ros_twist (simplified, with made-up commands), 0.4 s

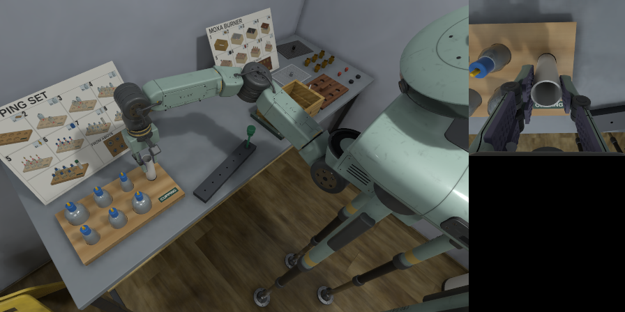R 659 371 937, 0 0 -100, -3 -100 0, 30. Base. Camera 177 559 1610, 38 -49 -79, -69 -71 11

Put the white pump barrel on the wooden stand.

twist: {linear: {x: 0.000, y: 0.001, z: -0.019}, angular: {x: 0.00, y: 0.00, z: 0.00}}
gripper: {position: 0.024}
cmd_vel: {linear: {x: 0.000, y: 0.000}, angular: {z: 0.000}}
